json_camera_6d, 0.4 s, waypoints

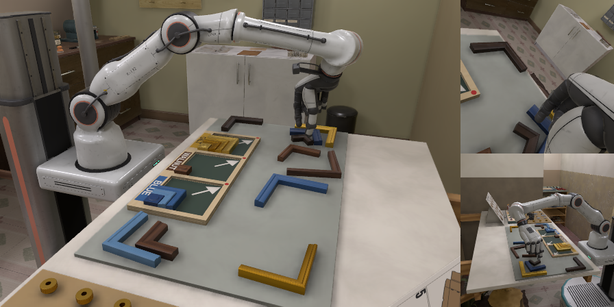R 230 -87 1151, -3 91 41, -17 -41 89, 40, tips 21 24 177, 21 108 178, 9 62 105, -14 57 93, -30 55 85. Base. Camera 472, 0 -91 -42
{"arm": {"position": [0.230, -0.087, 1.151], "rotation": [-0.984, 0.041, -0.173, -0.175, -0.414, 0.893], "gripper": 0.040, "thumb": [0.021, 0.024, 0.177], "index": [0.021, 0.108, 0.178], "middle": [0.009, 0.062, 0.105], "ring": [-0.014, 0.057, 0.093], "little": [-0.030, 0.055, 0.085]}, "base": [0.000, 0.000, 0.000]}

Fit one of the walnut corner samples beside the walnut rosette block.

{"arm": {"position": [0.249, -0.083, 1.158], "rotation": [-0.980, 0.076, -0.186, -0.200, -0.415, 0.887], "gripper": 0.039, "thumb": [0.021, 0.025, 0.177], "index": [0.021, 0.108, 0.178], "middle": [0.009, 0.062, 0.105], "ring": [-0.014, 0.057, 0.094], "little": [-0.029, 0.055, 0.085]}, "base": [0.000, 0.000, 0.000]}
